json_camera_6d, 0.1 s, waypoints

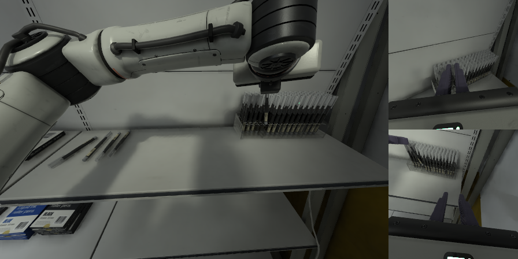R 470 -28 151, -6 20 98, 100 -4 7, 30. L 208 -126 367, 46 -8 88, 89 3 -46, 10. Base. Head 13 31. Camera 1367, 0 -86 -51
{"right": {"position": [0.470, -0.028, 0.151], "rotation": [-0.058, -0.980, 0.193, 0.996, -0.045, 0.072], "gripper": 0.030}, "left": {"position": [0.208, -0.126, 0.367], "rotation": [-0.006, -0.997, -0.083, 0.886, 0.033, -0.462], "gripper": 0.010}, "base": [0.000, 0.000, 0.000], "head": [0.230, 0.540]}

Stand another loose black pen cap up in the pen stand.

{"right": {"position": [0.471, -0.028, 0.151], "rotation": [-0.059, -0.980, 0.188, 0.996, -0.045, 0.079], "gripper": 0.030}, "left": {"position": [0.233, -0.128, 0.371], "rotation": [0.151, -0.988, -0.022, 0.911, 0.148, -0.386], "gripper": 0.000}, "base": [0.000, 0.000, 0.000], "head": [0.226, 0.539]}
